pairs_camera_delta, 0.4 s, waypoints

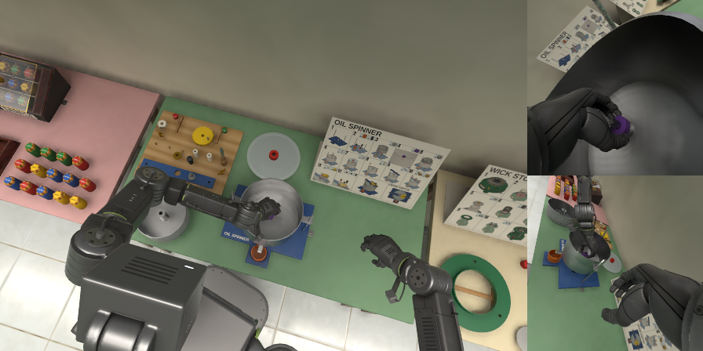R 295 220 900, -4 36 93, -51 -81 29, 28, tips 13 19 104, 18 60 106, 3 60 105, -11 60 102, -23 62 92. L 23 144 1187, -3 34 94, -83 52 -22, 28, tips 13 -18 104, 20 -58 105, 5 -59 105, -9 -36 47, -19 -35 43. Base. Camera 2055, 3 -36 -93

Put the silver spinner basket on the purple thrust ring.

R: position x=+0 y=+0 z=+0 thumb thumb_x=+0 thumb_y=+0 thumb_z=+0 index index_x=+0 index_y=+0 index_z=+0 middle middle_x=+0 middle_y=+0 middle_z=+0 ring ring_x=+0 ring_y=+0 ring_z=+0 little little_x=-1 little_y=+1 little_z=+0 | L: position x=-5 y=-64 z=-139 rotation rx=+0.0 ry=+0.1 rz=-0.1 grip=+25 thumb thumb_x=+0 thumb_y=+12 thumb_z=+0 index index_x=+0 index_y=-14 index_z=+0 middle middle_x=+0 middle_y=-13 middle_z=+0 ring ring_x=+0 ring_y=+1 ring_z=+7 little little_x=+0 little_y=+2 little_z=+4 | base forward=+0 left=+0 turn_left=+0.0
